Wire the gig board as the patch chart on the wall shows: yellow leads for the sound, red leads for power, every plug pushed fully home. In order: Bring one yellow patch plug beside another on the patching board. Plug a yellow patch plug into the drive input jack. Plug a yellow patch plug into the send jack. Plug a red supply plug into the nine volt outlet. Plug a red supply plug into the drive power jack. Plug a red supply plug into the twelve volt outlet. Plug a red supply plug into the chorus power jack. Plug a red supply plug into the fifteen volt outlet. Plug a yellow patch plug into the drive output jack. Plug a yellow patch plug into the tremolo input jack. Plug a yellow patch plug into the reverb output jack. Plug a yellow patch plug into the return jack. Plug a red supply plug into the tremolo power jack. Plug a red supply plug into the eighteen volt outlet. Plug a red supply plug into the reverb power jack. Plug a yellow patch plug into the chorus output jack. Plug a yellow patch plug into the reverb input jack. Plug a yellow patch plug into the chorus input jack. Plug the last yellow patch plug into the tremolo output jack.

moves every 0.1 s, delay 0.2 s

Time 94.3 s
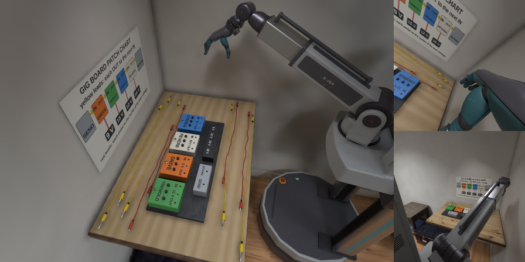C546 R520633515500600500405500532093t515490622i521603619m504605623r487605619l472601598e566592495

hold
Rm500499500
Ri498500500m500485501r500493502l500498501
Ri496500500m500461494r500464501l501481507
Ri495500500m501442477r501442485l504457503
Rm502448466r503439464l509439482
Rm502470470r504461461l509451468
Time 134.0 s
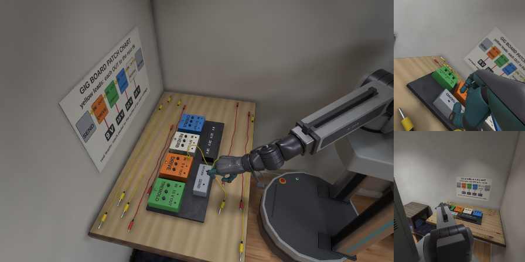C546 R518691374469595505405469508009t517528604i518568605m506536587r492531579l482533571e582646383

R505516497490504496500
R504516497490504496500
R504516497490504496500
R504516497490504496500
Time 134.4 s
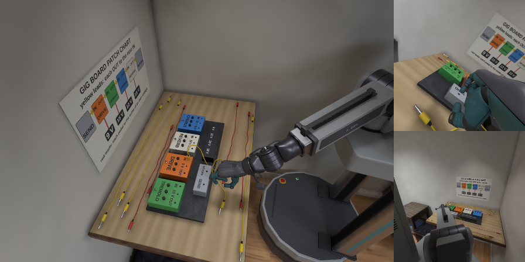C546 R521698371474596492404476517009t517528604i518568605m506536587r492531579l482533571e582650384

R503516498490505496500
R503517499490505496500
R503517498491505496500
R504518498490505496500
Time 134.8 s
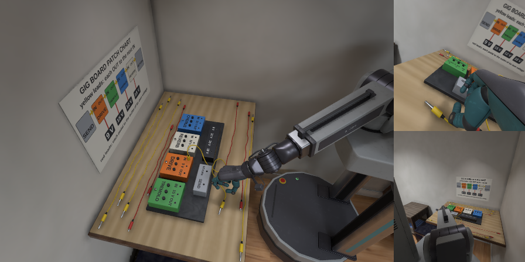C546 R522705369479596480405485527009t517528604i518568605m506536587r492531579l482533571e582654385

R504523498488507495500
R503525499489507494500
R501522499494504495500
R500515500
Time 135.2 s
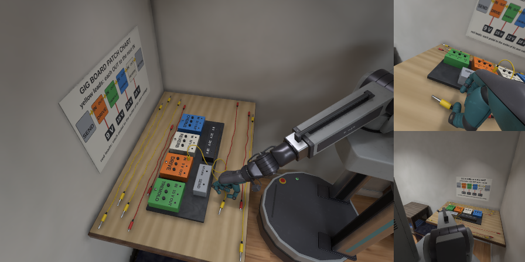C546 R524714367483593467407496537009t517528604i518568605m506536587r492531579l482533571e581661386

R500507501
hold
hold
R499501499
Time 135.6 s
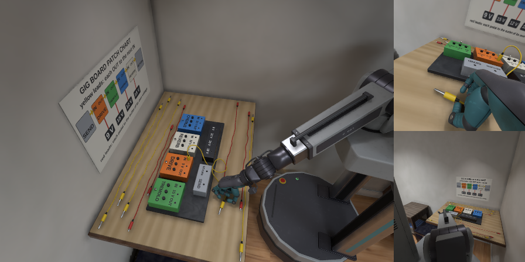C546 R525719367485592464408500539009t517528604i518568605m506536587r492531579l482533571e580664386

R499504495
R498506493
R497506493
R497506495
